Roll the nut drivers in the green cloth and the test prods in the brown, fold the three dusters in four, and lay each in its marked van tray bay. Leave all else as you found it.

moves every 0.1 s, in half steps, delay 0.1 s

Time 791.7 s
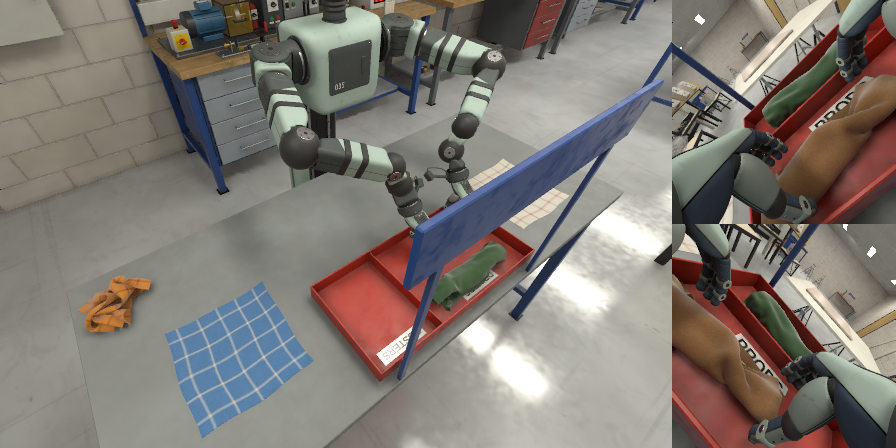C545 R562679412507600507566501425068t513499605i518580605m503579605r489580602e481600413 L591679438491599495434497575063t512498604i518423605m504423605r489424602e611597511

R498510501 L498510501
R498510501 L499508503
R498506501502500499500 L499504503
hold
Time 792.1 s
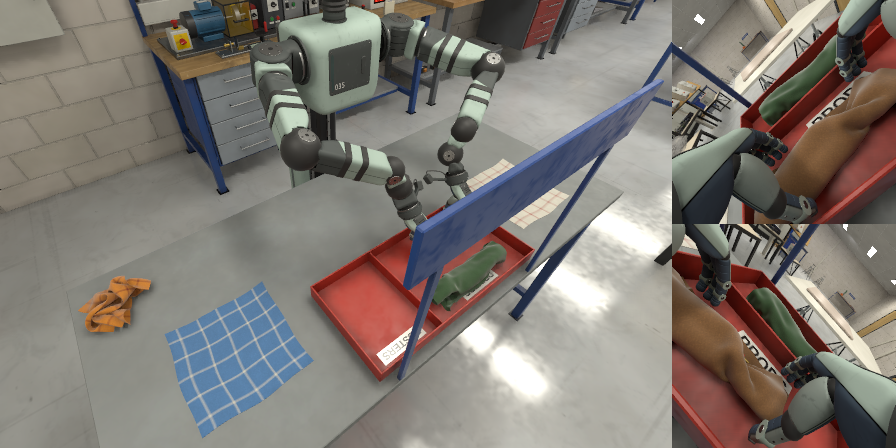C545 R562681412507600507566501425068t513499605i518580605m503579605r489580602e481602413 L591682438491599495434497575063t512498604i518423605m504423605r489424602e610598511

L498500501
hold
hold
R499498503
hold
L498498501
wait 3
R498502501 L498502501497500499500
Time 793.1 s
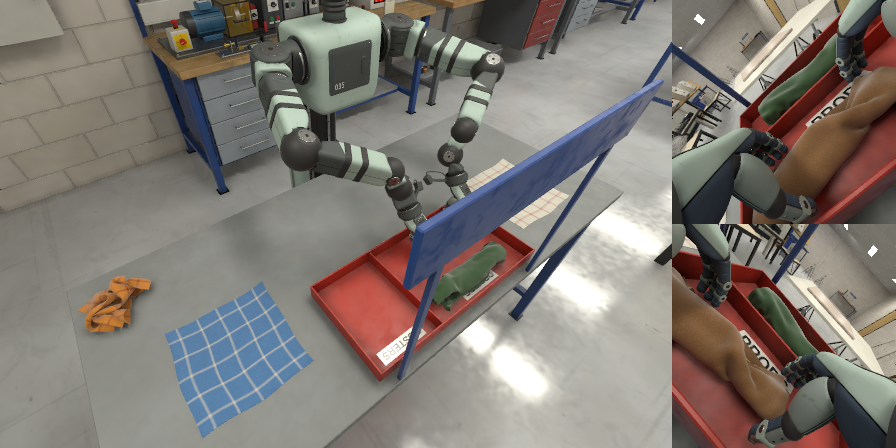C545 R562681412507599508566502425068t513499605i518580605m503579605r489580602e481602413 L591682438491599495434497575063t512498604i518423605m504423605r489424602e610599510

R498506501 L498506501
R497508503 L499506503
R497506503 L499506503500498500500
R498506501 L499506503
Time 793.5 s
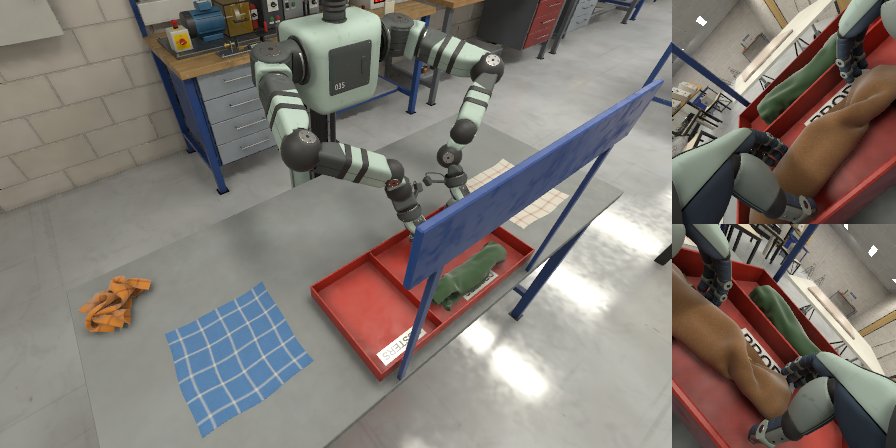C545 R562683412507599508566502425068t513499605i518580605m503579605r489580602e481602413 L591683437491599494434499575063t512498604i518423605m504423605r489424602e610599510

R498506501 L496504501
L498502501
hold
hold
